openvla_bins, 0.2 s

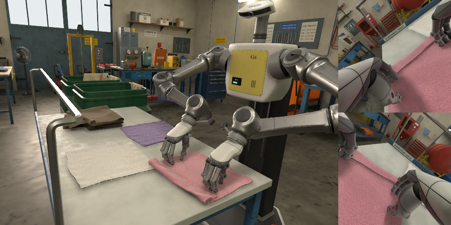R 30 186 884, -5 97 25, -79 11 -60, 37, tips 14 24 134, 25 78 135, 6 78 135, -11 78 131. L 152 233 737, -6 97 25, 79 -11 60, 37, tips 14 -24 134, 25 -77 135, 7 -77 135, -11 -78 132. Base. Camera 1236, 4 -96 -26

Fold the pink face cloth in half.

128 130 129 128 128 128 92 128 128 128 128 128 128 128 128 128 128 128 128 128 130 129 128 128 128 92 128 128 128 128 128 128 128 128 128 128 128 128 128 128 128
